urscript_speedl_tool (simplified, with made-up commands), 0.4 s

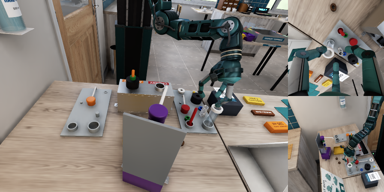R 304 336 442, -1 100 1, -16 -1 99, 57, tips 0 -37 153, 32 18 152, -32 18 152. Base. Camera 505, 6 62 78, 100 -10 0

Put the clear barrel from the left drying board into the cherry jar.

speedl(in_tool([-0.054, -0.026, 0.014, 0.00, 0.00, -0.10]), a=5)
rq_move(157)
set_thumb([0.000, 0.000, 0.000])
set_index([0.000, 0.000, 0.000])
set_middle([0.000, 0.000, 0.000])
set_base([0.000, 0.000, 0.000])
